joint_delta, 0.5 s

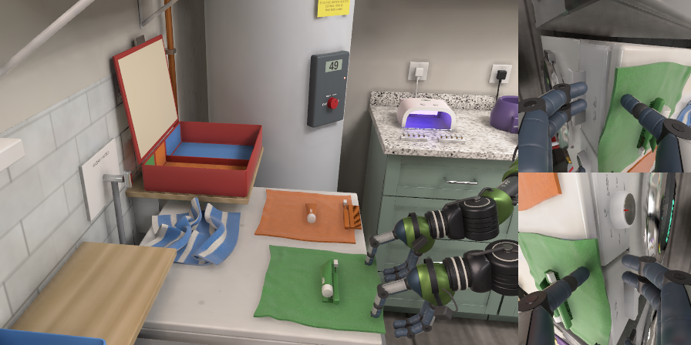R joints -49 -29 114 -74 -49 -96, 390 -80 3, 57 0 -82, -82 0 -57, 38, tips 0 -27 144, 12 29 146, -12 28 146. L joints -46 -30 114 -74 -46 -96, 391 88 2, 57 0 -82, 82 0 57, 40, tips 0 28 144, 12 -29 146, -12 -29 146. Torso joints 670. Base. Camera 561 791 628, 11 -90 -42, -99 -13 1

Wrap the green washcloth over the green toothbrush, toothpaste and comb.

R501501494471503520489t500505501i500494500m500493500 L502501495471506524487t500492500i500507500m500508500 B500500500
